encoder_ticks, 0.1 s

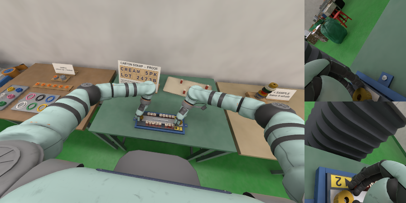R joints 62 40 -81 80 139 -86 -74, 374 -115 43, -5 -2 -100, -77 64 3, 11, tips 1 36 99, 20 61 105, 6 58 105. L joints 64 28 -80 74 139 -125 -97, 377 129 41, -1 -1 -100, 94 -33 -1, 22, tips 20 -21 104, 21 -57 106, 3 -54 105. Torso joints 358. Base. Head 8 52. Camera 82 13 630, 59 8 -81, 14 -99 0
2750,2504,1129,2960,3632,1067,1210,11,1,36,99,20,61,105,6,58,105,2776,2370,1138,2890,3632,626,940,22,20,-21,104,21,-57,106,3,-54,105,358,0,0,2048,2138,2639

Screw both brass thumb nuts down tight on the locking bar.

2761,2483,1122,2930,3653,998,1167,46,14,4,104,20,64,105,6,65,105,2765,2387,1155,2888,3631,671,978,31,19,-15,104,21,-63,106,3,-60,105,358,0,0,2048,2137,2639
